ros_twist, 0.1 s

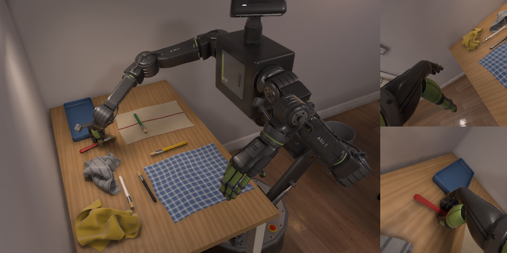R 631 -233 795, 1 0 -100, 25 -97 0, 25, tips 15 27 124, 21 65 125, 4 68 125, -13 66 122, -27 72 109. L 338 457 1065, 0 0 -100, -100 0 0, 96, tips 15 12 123, 21 -106 124, 4 -106 125, -13 -107 122, -28 -104 102. Base. Camera 677 915 1672, -31 -73 -60, -91 42 -4

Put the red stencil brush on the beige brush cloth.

right_twist: {linear: {x: 0.000, y: 0.000, z: 0.000}, angular: {x: 0.00, y: 0.00, z: 0.00}}
right_gripper: {position: 0.017}
right_thumb: {thumb_x: 0.000, thumb_y: 0.009, thumb_z: 0.000}
right_index: {index_x: 0.000, index_y: -0.016, index_z: 0.000}
right_middle: {middle_x: 0.000, middle_y: -0.013, middle_z: 0.000}
right_ring: {ring_x: 0.000, ring_y: -0.016, ring_z: 0.000}
right_little: {little_x: 0.000, little_y: -0.016, little_z: -0.003}
left_twist: {linear: {x: 0.000, y: 0.000, z: 0.000}, angular: {x: 0.00, y: 0.00, z: 0.00}}
left_gripper: {position: 0.096}
left_thumb: {thumb_x: 0.000, thumb_y: 0.000, thumb_z: 0.000}
left_index: {index_x: 0.000, index_y: 0.000, index_z: 0.000}
left_middle: {middle_x: 0.000, middle_y: 0.000, middle_z: 0.000}
left_ring: {ring_x: 0.000, ring_y: 0.000, ring_z: 0.000}
left_little: {little_x: 0.000, little_y: 0.000, little_z: 0.000}
cmd_vel: {linear: {x: 0.000, y: 0.000}, angular: {z: 0.00}}
